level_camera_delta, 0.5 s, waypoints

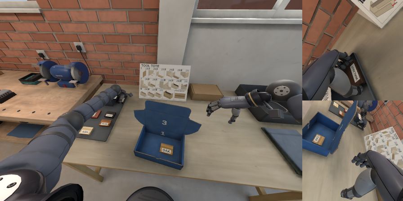R 336 399 306, 0 100 0, -86 0 51, 80, tips 15 -1 125, 21 94 126, 4 94 126, -13 95 122, -28 96 107. L -253 597 648, -24 97 4, -14 1 -99, 67, tips 15 -8 124, 20 -90 125, 4 -90 125, -13 -86 121, -28 -90 109. Base. Head 11 43. Camera 616, 0 68 73, 100 0 0

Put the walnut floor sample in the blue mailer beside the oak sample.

R500500500500500500499t500500500i500500500m500500500r500499500l500500500 L526457496499500500485t500484499i500510500m500506499r500501500l500500501 B500500500
